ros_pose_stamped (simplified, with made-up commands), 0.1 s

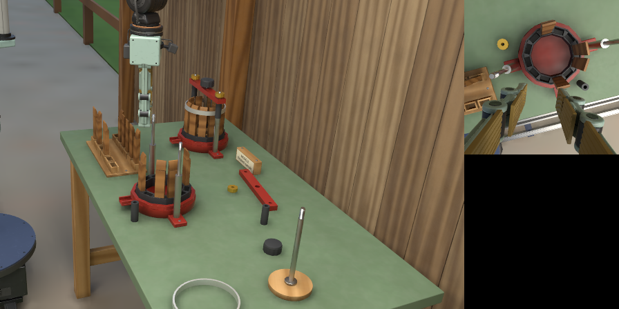R 834 181 274, 2 0 -100, 70 -71 1, 48. Base. Camera 1955 -820 832, -57 72 -40, 76 65 9
pose: {position: {x: 0.8336, y: 0.1805, z: 0.2745}, orientation: {x: 0.925, y: 0.379, z: 0.010, w: 0.003}}
gripper: {position: 0.0480}
base: {forward: 0.0000, left: 0.0000, turn_left: 0.000}

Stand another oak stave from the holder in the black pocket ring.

pose: {position: {x: 0.7739, y: 0.1963, z: 0.2705}, orientation: {x: 0.908, y: 0.419, z: -0.001, w: -0.002}}
